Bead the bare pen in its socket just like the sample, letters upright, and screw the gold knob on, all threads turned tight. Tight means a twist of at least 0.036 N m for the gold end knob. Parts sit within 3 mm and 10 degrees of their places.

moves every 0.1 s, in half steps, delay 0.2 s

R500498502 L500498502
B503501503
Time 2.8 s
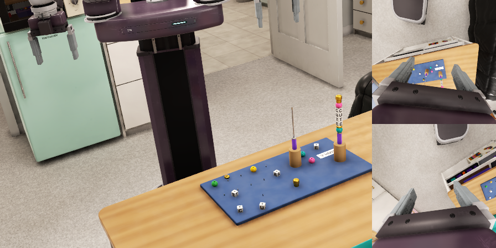C526 R391610603500600501600500501094e403506653 L550610621501600500600499501094e523505664

B512503510
R500500500 L500500500 B524506520
B535509530
B544512539
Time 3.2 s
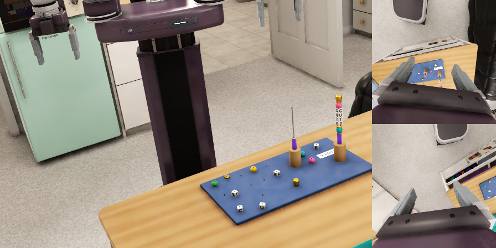C526 R395609597501600500600499504094e406506646 L554609621501600500600499504094e526505660

B550515545
B556516549
B559517552
B558517552
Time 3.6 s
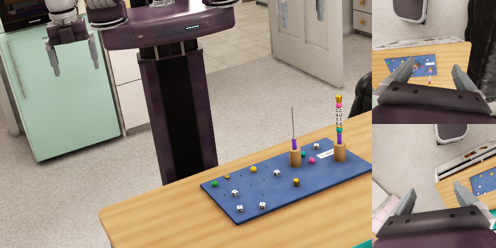C526 R418610567500600501598499518094e421506618 L572610611501600500598499517094e539505648

B556517550
B552515545
B546513540
B538511534
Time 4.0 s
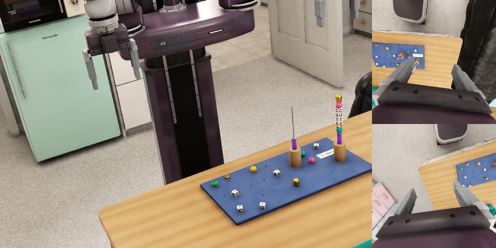C526 R449610537500600501595500533094e444506589 L594610605500600501595499532094e555505637

B527507524
B517504515
hold
hold
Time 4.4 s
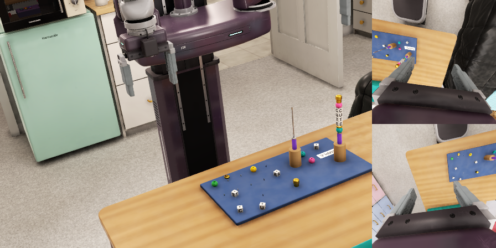C526 R467610524500600501592500540094e457506576 L606610603500600500592500540094e564505632

hold
hold
hold
hold
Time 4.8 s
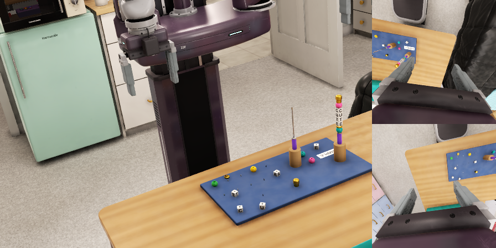C526 R465610525500600501592500540094e457506575 L605610604501600500592499540094e564505632

hold
hold
R509506510502492500500
R524516515504480501500
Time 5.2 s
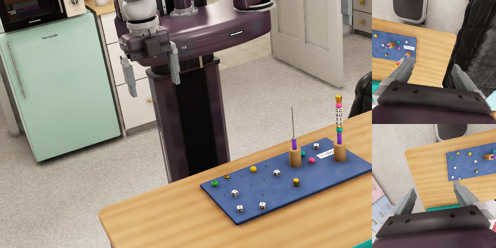C526 R466610525500600501592500540094e457506575 L606610603500600500592499540094e564505632

R548532525505466505500 L500500500
R568546541508452506495
R579554550510444508500
R581558554509440510485
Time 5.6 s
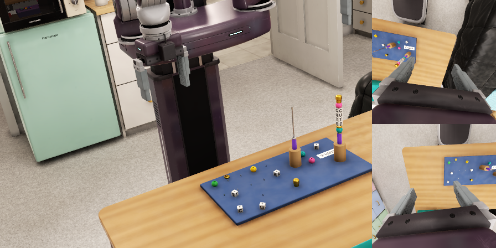C526 R476617530496600505579500562089e463509572 L605610603501600500592499540094e564505632

R578558557509440510500
R578560557508440508481
R578560555506440509500
R578560555503440512484
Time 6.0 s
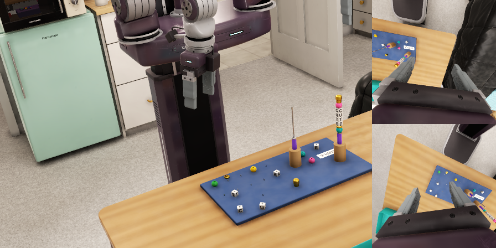C526 R494630542484598508543500590055e480516570 L606610603501600500592499540094e564505632

R577560553501440512500
R577562553501440512493
R579562552500440510500
R580562550499440511500
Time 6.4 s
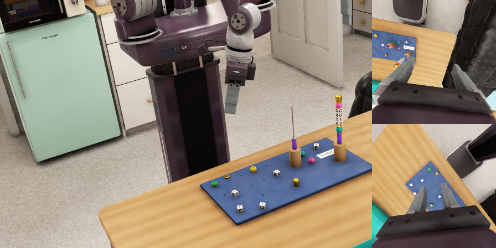C526 R511644553472596499498500600031e500528574 L606610603501600500592499540094e564505632

R580562548497440511500
R579562544494442510500
R582566541494440510500
R584566539492440510500
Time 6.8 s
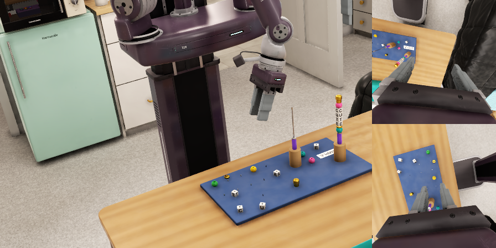C526 R529658564467593483454500589031e517543586 L606610604501600500592499540094e564505632

R584570533490438509500
R581572525489440507500
R564568515490446502500
R547560505492454502500
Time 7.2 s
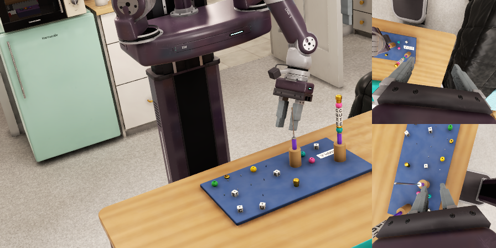C526 R547674571471588463419499559031e527564599 L606610604500600500592499540094e564505632

R526546498494466500500
R509528494496480499500
R501512496498490499500
hold
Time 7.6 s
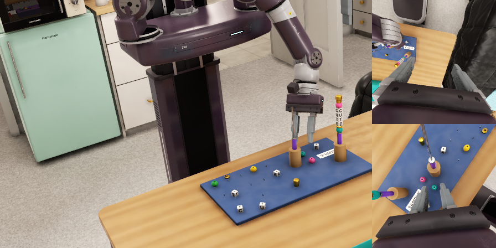C526 R554684571481586453407499537031e529575603 L606610603500600500592499540094e564505632

hold
R498498500
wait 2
R496498499
hold
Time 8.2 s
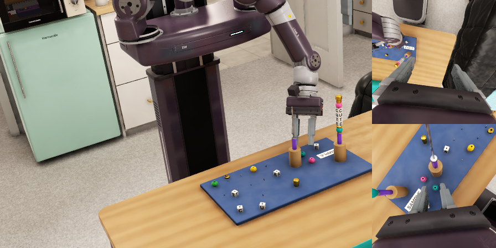C526 R554685570482586452406500535031e529576603 L606610604500600500592499540094e564505632

hold
hold
R498502500500494500500
R496506499500486500500
R495514497500484500500
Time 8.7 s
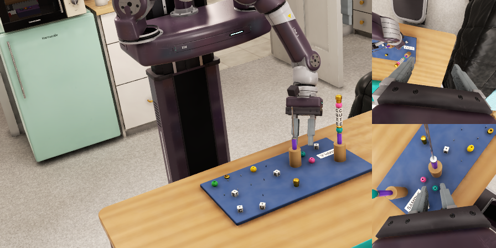C526 R554685570482586452406500535031e529576602 L606610604500600500592499540094e564505632

R495518495500484498500
R494522493500490498500
R494520493
R495512497
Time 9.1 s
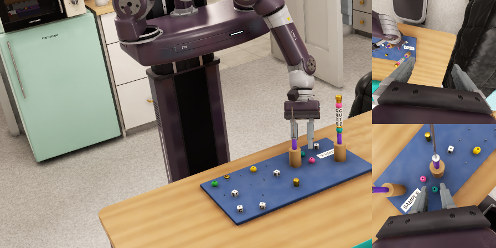C526 R553689569488586450403500524031e528578602 L606610604500600500592499540094e564505632

R498502499
hold
R498498500500500500478
hold
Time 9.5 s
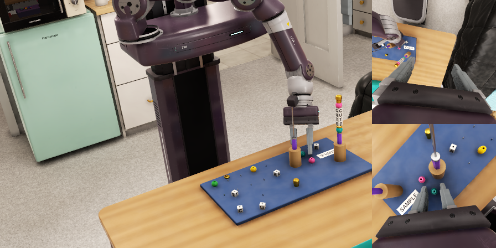C526 R553691568488586450403500523031e528580602 L606610604500600500592499540094e564505632

hold
hold
R498496500
R499484502
R498468507
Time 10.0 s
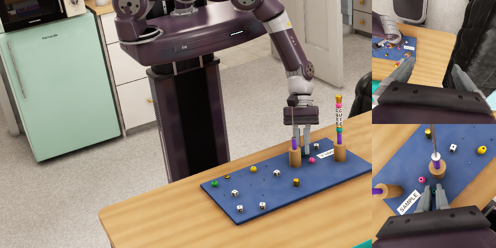C526 R553691568488586450403500523015e528579602 L606610604500600500592499540094e564505632

R496442507
R493418504500502500500
R491404498500504502500
R488394493499506502500
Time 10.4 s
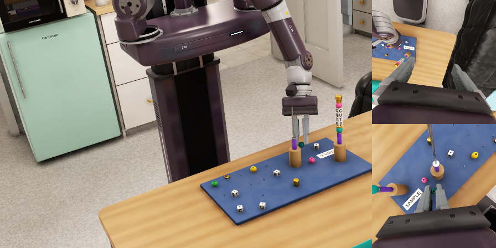C526 R552679569489586450403501523015e528567602 L606610604500600500592500540094e564505632

R483394490
R483398488500504500500
R480410484
R479428481
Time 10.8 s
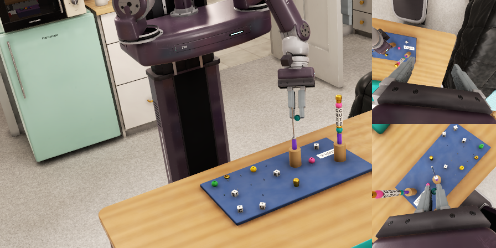C526 R550657567488586451403501526015e522547601 L606610604500600500592500540094e564505632

R484452483499502502500
R489472488
R494488493
hold
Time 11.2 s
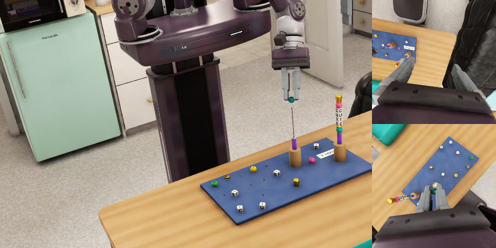C526 R547646564486586450404500527015e518538600 L606610603500600500592500540094e564505632

hold
hold
R497500486
R496500474
R494500477
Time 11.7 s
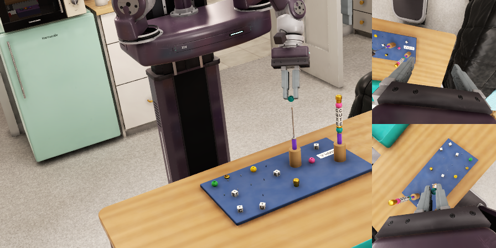C526 R547645563486586450404500527015e517538599 L606610604500600500592499540094e564505632

R495502487
R497504495
R498506499
R498508500
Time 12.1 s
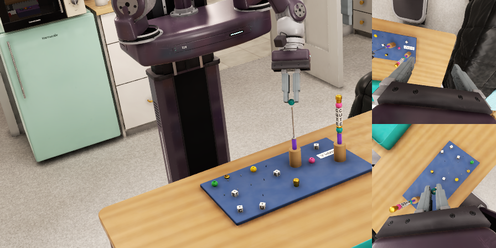C526 R546646558486586450404500527015e517538596 L606610603500600500592499540094e564505632

R498508500
hold
hold
hold
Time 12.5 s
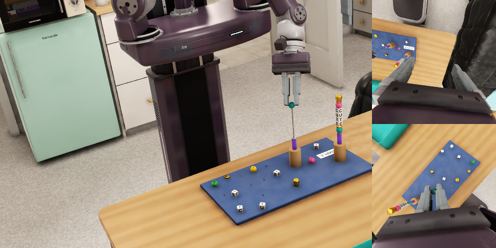C526 R546648558486586450404500527015e518540596 L606610604500600500592499540094e564505632

hold
hold
R497498503
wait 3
R498512500
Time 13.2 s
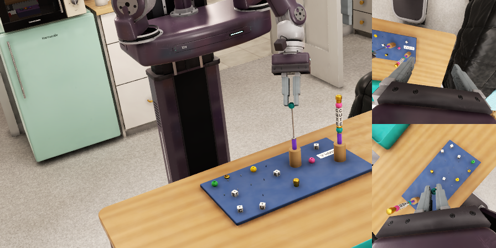C526 R546648559486586450404500527015e518540596 L606610604500600500592499540094e564505632

R498528500
R499548502
R499566502
R499570502
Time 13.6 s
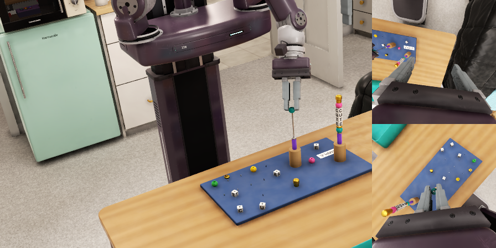C526 R546654559486586450404500527015e520545596 L606610604500600500592499540094e564505632

R499562502
R499544502
R499526502500500498516
R499510502
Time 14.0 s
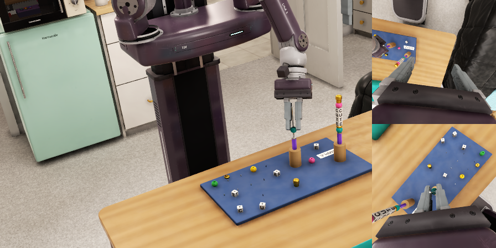C526 R546668559486586450404500527015e524557595 L606610603500600500592499540094e564505632

hold
R498498500
R499498502
R500492516
R498488533
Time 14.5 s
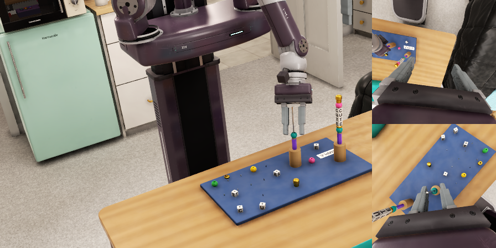C526 R546670559486586450404500527031e524558595 L606610604500600500592499540094e564505632

R484488545
R464492544
R434506525502498500500e496482509 Le502502500
R406520503502496501497
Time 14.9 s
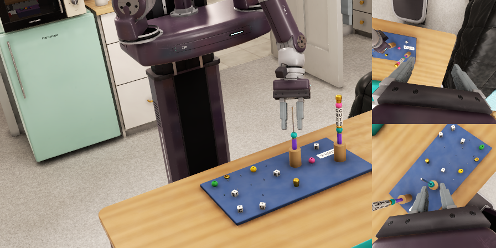C526 R544668566486585450404501527031e524554601 L606610604500600500592500540094e564505632

R393526483500492502500
R386528473498488500500
R385528469500486500500
R389528468500486500500
